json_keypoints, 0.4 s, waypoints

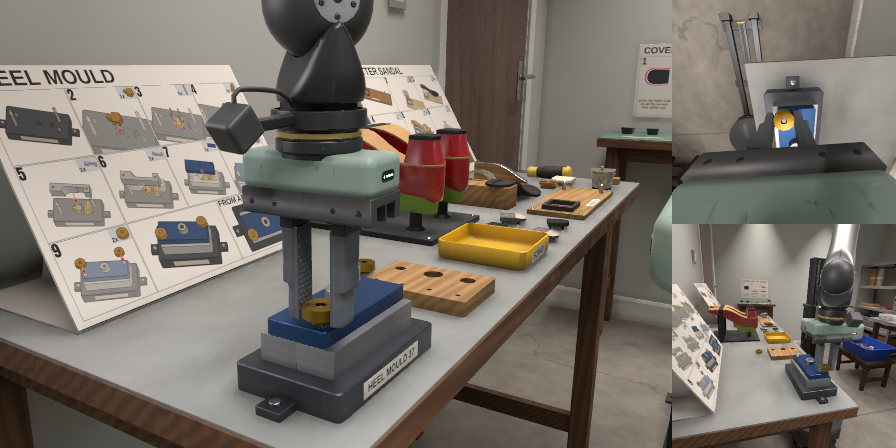R 537 -294 881, 0 0 -100, 3 -100 0, 27. Camera 919 -36 1060, -82 -52 -24, -54 84 -1
{"arm": {"points": [536.7, -293.6, 1000.8, 536.1, -270.5, 880.8, 537.4, -317.5, 880.9]}}

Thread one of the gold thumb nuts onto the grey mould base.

{"arm": {"points": [536.5, -293.4, 1000.8, 534.3, -265.1, 880.7, 539.3, -322.9, 881.0]}}
